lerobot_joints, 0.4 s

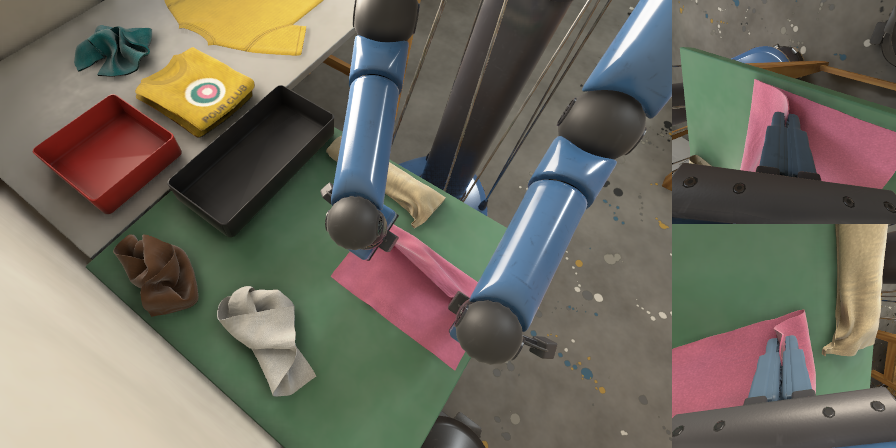R joints -28 32 45 13 -101 -63, 441 29 832, -46 0 -89, -89 0 46, 6. L joints 4 23 60 -2 -110 -93, 461 247 831, -47 0 -88, 88 1 -47, 3. Torso joints 763. Base. Camera 763 158 1503, -38 -28 -88, -60 80 1
{"right_j1.pos": -27.8, "right_j2.pos": 31.8, "right_j3.pos": 45.1, "right_j4.pos": 12.8, "right_j5.pos": -101.4, "right_j6.pos": -62.6, "right_grip.pos": 7, "left_j1.pos": 3.7, "left_j2.pos": 22.9, "left_j3.pos": 59.7, "left_j4.pos": -1.8, "left_j5.pos": -110.3, "left_j6.pos": -93.3, "left_grip.pos": 3, "t1.pos": 763.0, "forward.pos": 0.0, "left.pos": 0.0, "turn_left.pos": 0.0}

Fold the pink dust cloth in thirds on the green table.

{"right_j1.pos": -27.8, "right_j2.pos": 32.7, "right_j3.pos": 43.3, "right_j4.pos": 12.6, "right_j5.pos": -100.9, "right_j6.pos": -62.8, "right_grip.pos": 6, "left_j1.pos": 3.8, "left_j2.pos": 23.6, "left_j3.pos": 58.2, "left_j4.pos": -1.6, "left_j5.pos": -109.7, "left_j6.pos": -93.4, "left_grip.pos": 4, "t1.pos": 763.0, "forward.pos": 0.1, "left.pos": 0.0, "turn_left.pos": 0.0}
